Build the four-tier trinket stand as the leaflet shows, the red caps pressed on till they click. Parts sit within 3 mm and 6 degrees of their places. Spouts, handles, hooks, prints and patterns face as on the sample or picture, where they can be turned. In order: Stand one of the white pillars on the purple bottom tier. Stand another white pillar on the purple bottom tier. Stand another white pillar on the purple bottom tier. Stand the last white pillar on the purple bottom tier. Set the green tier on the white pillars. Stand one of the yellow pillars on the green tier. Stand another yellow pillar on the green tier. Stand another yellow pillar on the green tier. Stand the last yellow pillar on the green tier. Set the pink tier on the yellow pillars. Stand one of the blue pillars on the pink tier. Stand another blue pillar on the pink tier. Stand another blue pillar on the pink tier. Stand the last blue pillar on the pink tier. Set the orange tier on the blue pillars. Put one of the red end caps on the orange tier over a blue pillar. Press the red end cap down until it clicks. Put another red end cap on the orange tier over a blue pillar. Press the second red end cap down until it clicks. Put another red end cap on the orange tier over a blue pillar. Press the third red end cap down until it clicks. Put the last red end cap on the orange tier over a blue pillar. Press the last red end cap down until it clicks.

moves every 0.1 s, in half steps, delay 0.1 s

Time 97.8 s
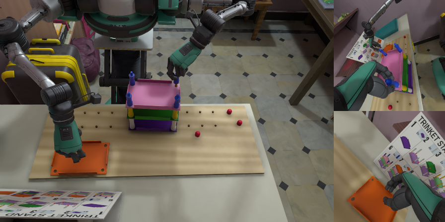C552 R438691349495598520519521404019t515530624i524563626m506564625r490540566l479539559e380637427 L520663416500600501586500551009t515466624i524443625m506442625r490457556l478458551e590632493

R478560463504524501500
R493548484502516500500
R501526496
R502510500
hold
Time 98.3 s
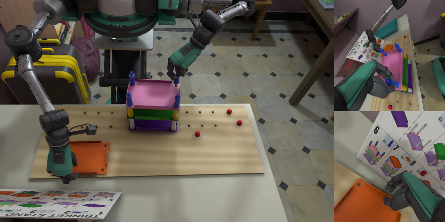C552 R433705341499597524500524403019t515530624i524563626m506564625r490540566l479539559e388643425 L520663416500600501586500551009t515466624i524443625m506442625r490457556l478458551e590632493

hold
R500498500
hold
hold
R500496500
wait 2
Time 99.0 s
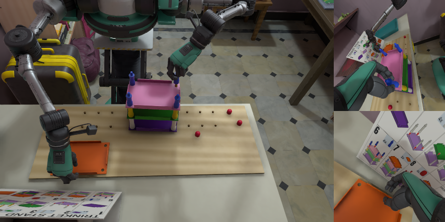C552 R433705341499597524500524403019t515530624i524563626m506564625r490540566l479539559e388643425 L520663416499600501586500551009t515466624i524443625m506442625r490457556l478458551e590632493

R500500500
hold
L500502500t501483494i498508497m500508496
L500504498498500500500t501482493m500509496
L500506498496500497500
L500508500t501482494
L500510502
L500510500
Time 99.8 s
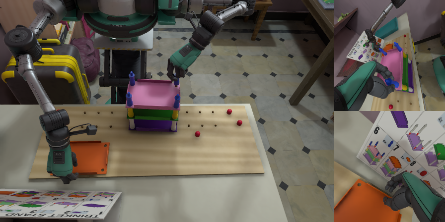C552 R433705341499597524500524403019t515530624i524563626m506564625r490540566l479539559e388643425 L520664416501600500586500551009t515466624i524443625m506441625r490457556l478458551e590632493

L502510500
L500510500
L500512502t501481493i498509497m499510496
L500514500t502479492i498510496m499511495
L502516500t502476491i498511496m499512495
